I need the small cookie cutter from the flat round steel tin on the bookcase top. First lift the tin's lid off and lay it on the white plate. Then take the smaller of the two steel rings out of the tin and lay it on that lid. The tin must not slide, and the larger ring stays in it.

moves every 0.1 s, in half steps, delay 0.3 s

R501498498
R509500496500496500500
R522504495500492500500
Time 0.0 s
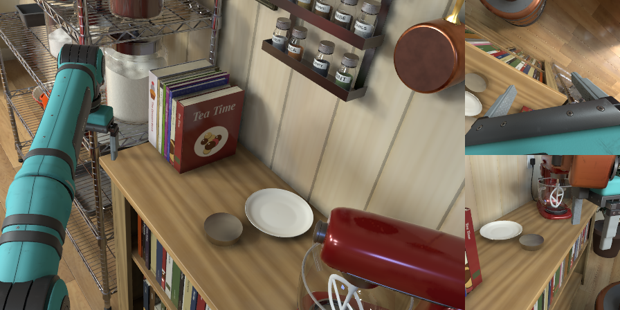C537 R431673465500600500401500513110

R549512496500486500500
R576522495500480500500
R601530494500476500500
R616536492500474500500
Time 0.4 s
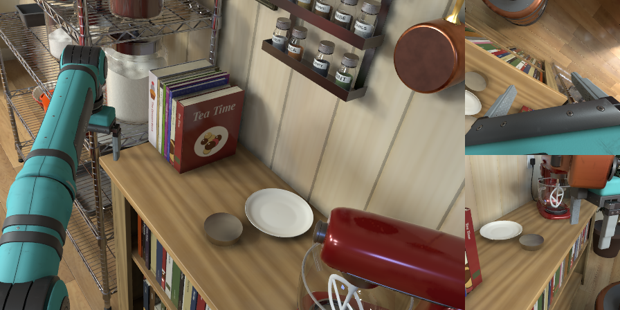C537 R433674465500600500401500510110

R622538491500474500500
R626540492501474498500
R628540495501476498500
R628538493501476498500
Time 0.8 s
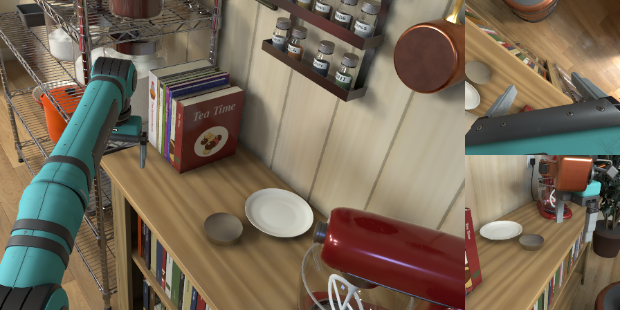C537 R450680464499600500400499496110

R628538495501476498500
R626538492501474498500
R626540492501474498500
R626540492501474498500
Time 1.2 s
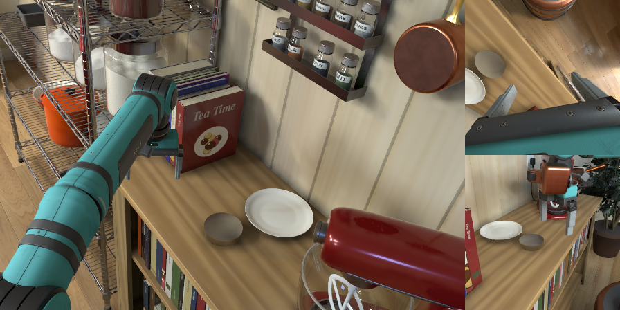C537 R472687464499600500402499481110

R626544494501474498500
R623548496501474498500
R611562495501474498500
R595578494499476498500
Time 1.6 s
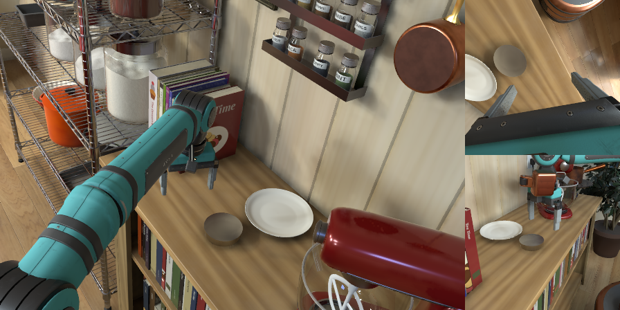C537 R494694463499600500406500466110

R568588495499476498500
R542586497498474499500
R521572497500476500500
R509552498500480500500
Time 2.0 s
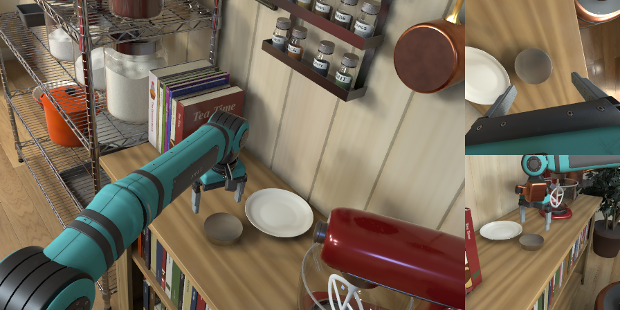C537 R513705462500600500412500452110

R501528498501486498500
R499512498
hold
hold
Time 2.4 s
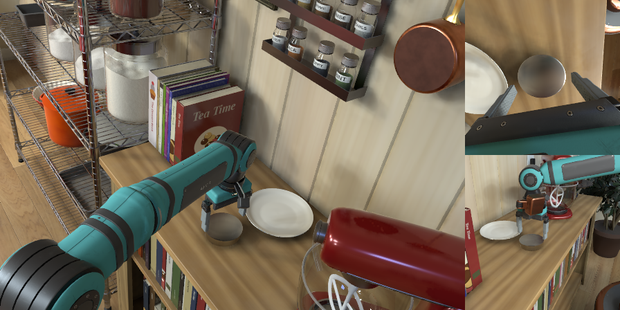C537 R517718462499600500419499441110

hold
hold
hold
R496496499
R496494499
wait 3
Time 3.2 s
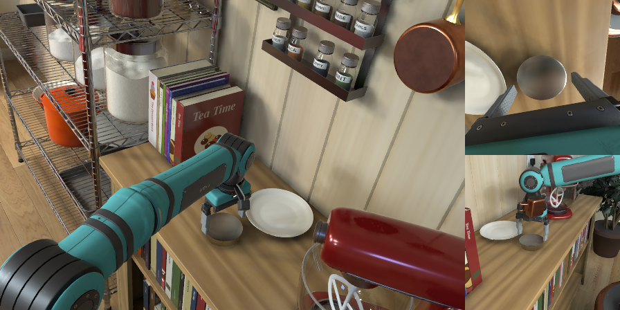C537 R517719462500600500421500439110

R499498498
R501502498
R500508500
R500512500
R500512500
R500512500
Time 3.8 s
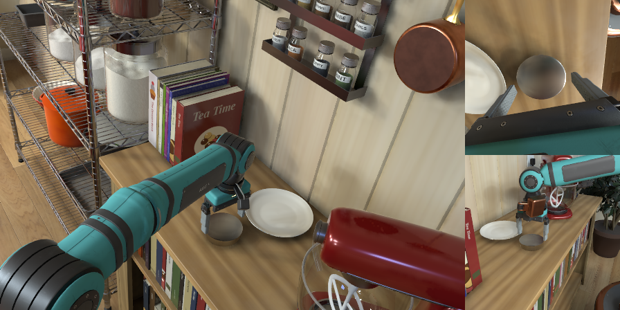C537 R517719462500600500421500439110

R498510499
R498512499
R499512498
R499512498
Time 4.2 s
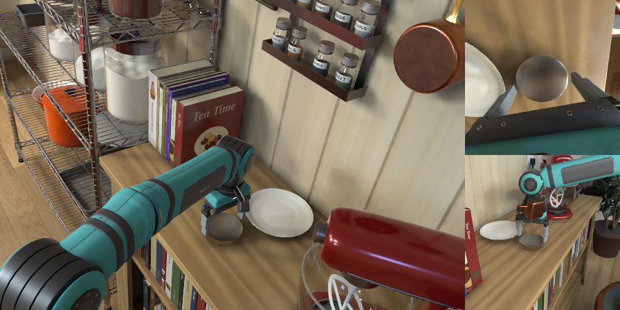C537 R517721462500600500421500439110

R499508498
hold
hold
R498498499500500500488
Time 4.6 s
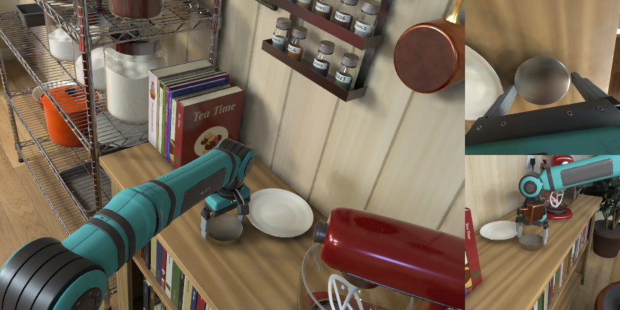C537 R517724462500600500421500439110

hold
hold
hold
R499498498502500501493
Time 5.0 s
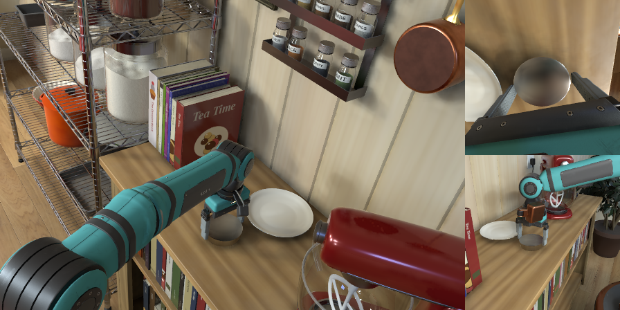C537 R517724462500600500421500439105

R499496498502500501504
R499494498
hold
R498492499
R498492499
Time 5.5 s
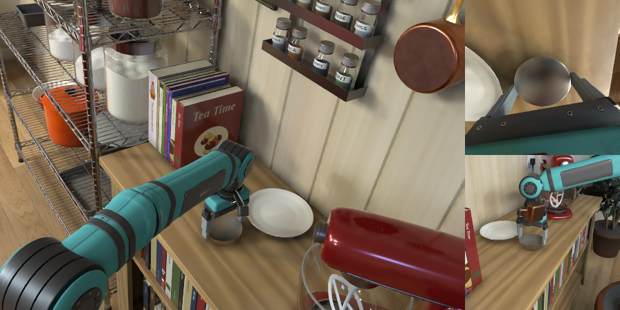C537 R517724462500600500421500439104

R499490498
R499492498
R499490498
hold
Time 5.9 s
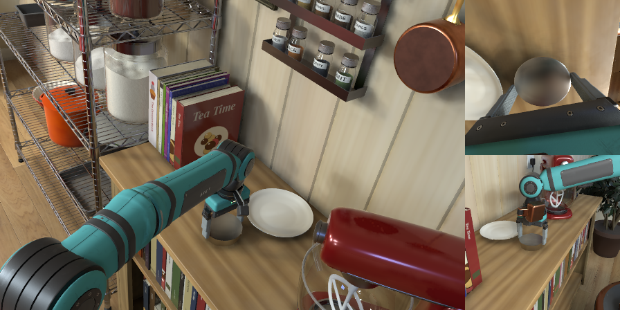C537 R517724462500600500421500439104

R498490499
R499490498
R499488498
R499486498
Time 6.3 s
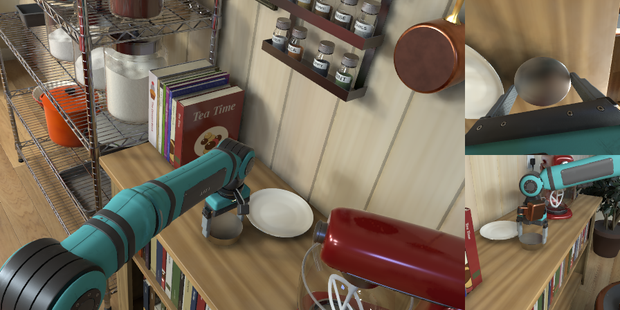C537 R517722462500600500421500439104

R498484499
R498486499
hold
hold
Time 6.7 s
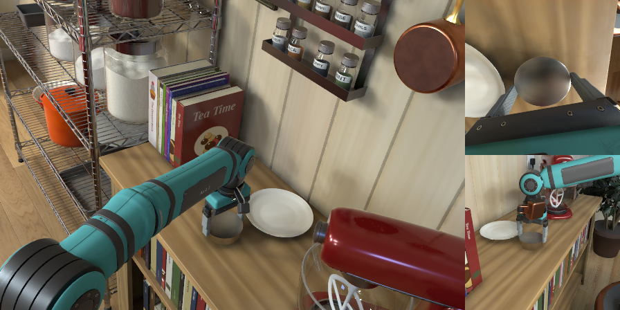C537 R517721462500600500421500439104

hold
R502486501
R511476505
R535466518
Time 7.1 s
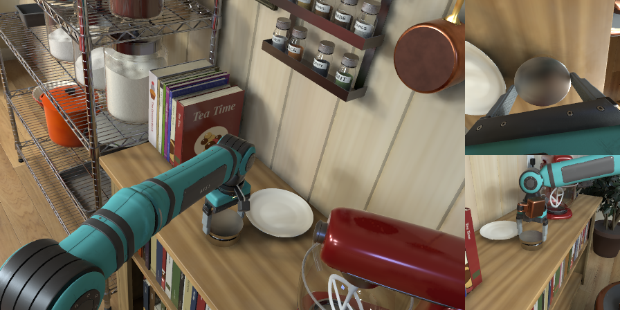C537 R517720462500600500421500439104

R560468531
R585476546
R600486552
R607494556
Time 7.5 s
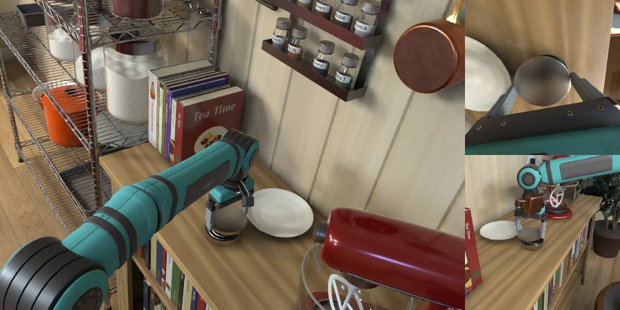C537 R520716464500600501421500439104

R609498556
R605506555
R598516551
R578530542
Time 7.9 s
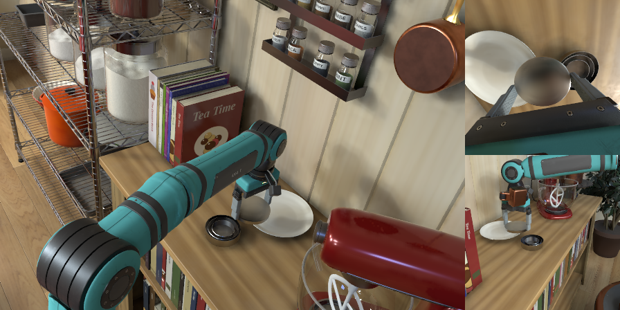C537 R538714473499600500421499439104

R556538530
R531536517
R512528507
R502516501
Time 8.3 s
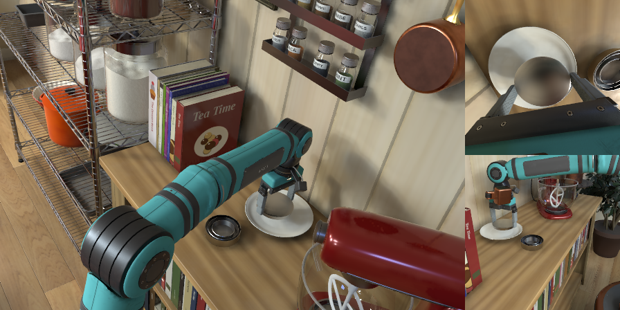C537 R554718482499600500421499439104

hold
hold
hold
R500504500
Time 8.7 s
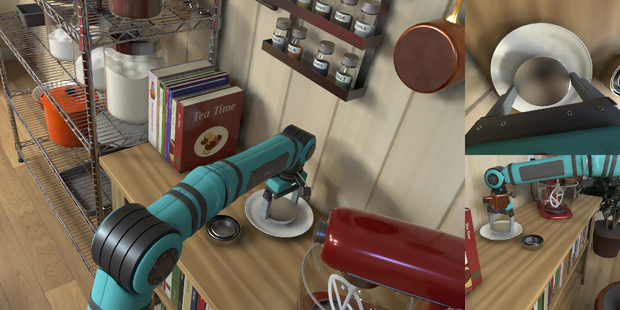C537 R557723483500600500421500439104

R500512500
R500518500
R500516500
R499510498
R499506498500500500510
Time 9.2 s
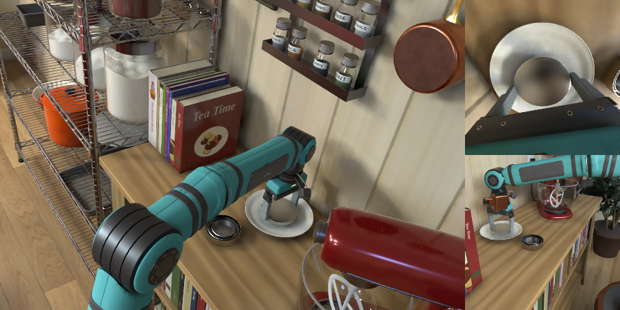C537 R557724483500600500421500439104

hold
hold
hold
R499494498
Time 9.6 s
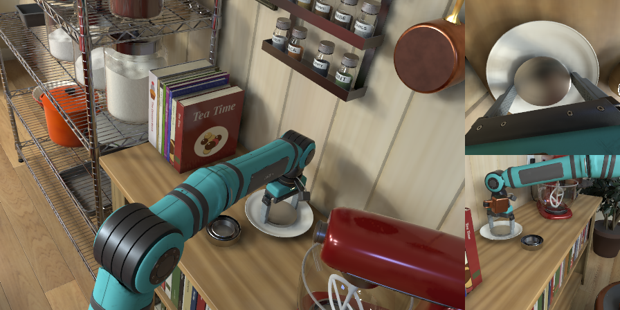C537 R558727483500600500421500439110

R499482498
R497466497
R489450495
R476442487500500500460
R448446472500500500460
R417456455500500500460
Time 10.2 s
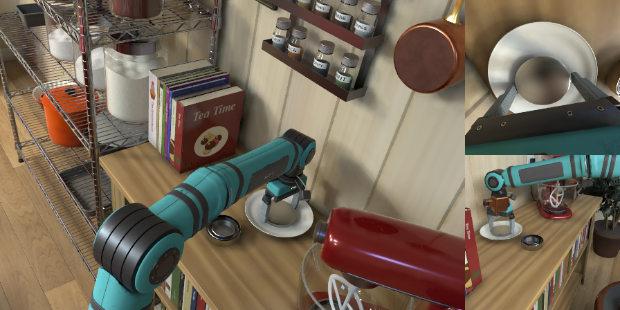C537 R558725483500600500421500439110

R391472442500500500460
R379486435500500500460
R375496432500500500473
R379500435
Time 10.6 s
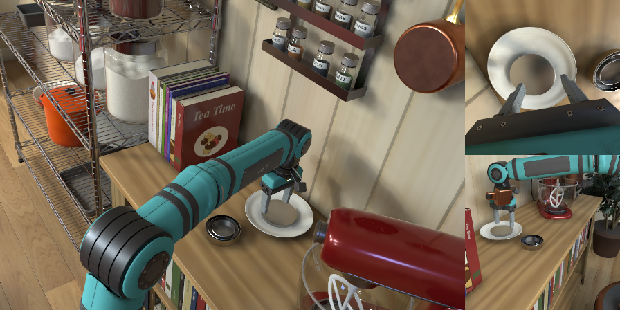C537 R550716480499600500421500439064

R392506440
R412516452
R442524468
R467524483
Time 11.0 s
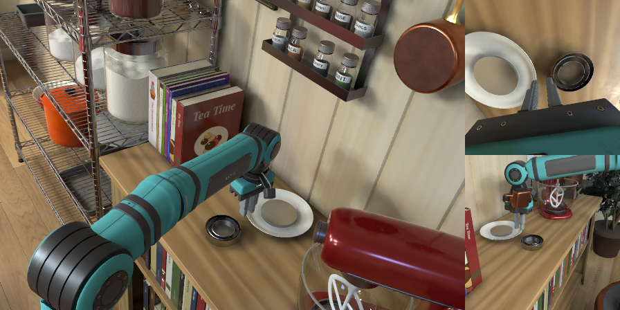C537 R530715468500600500421500439016

R486516492
R495508497
hold
hold
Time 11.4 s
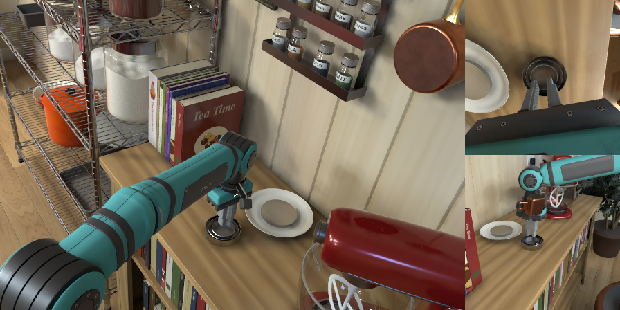C537 R518718462500600500421500439016

hold
R498508499
R498520499
R498530501
